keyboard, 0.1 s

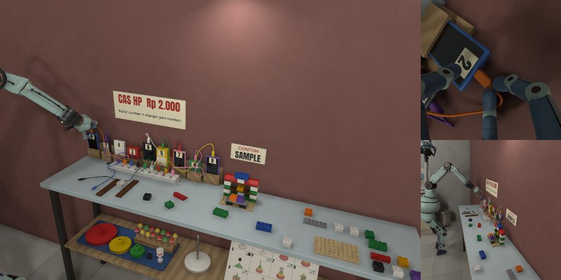R -652 638 1601, 9 58 81, 8 -82 57, 29, tips 0 -51 146, 11 5 144, -5 1 138. Base. Camera 829, 1 39 92, 100 -4 0

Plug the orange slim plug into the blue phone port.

> x15
